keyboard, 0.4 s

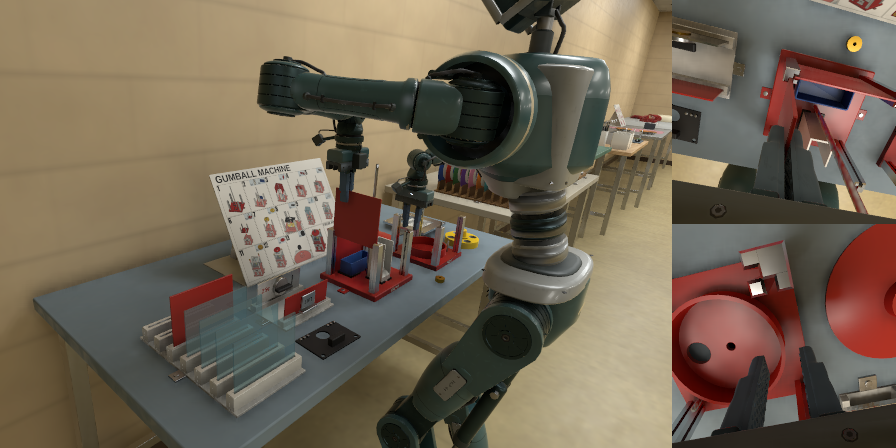R 268 449 1317, -1 100 1, -77 -1 64, 28. L 43 294 1050, 2 100 -1, 64 0 77, 3. Base. Camera 1255, 2 33 94, 100 -6 0

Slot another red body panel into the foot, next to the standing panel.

L> f61 w1 x3
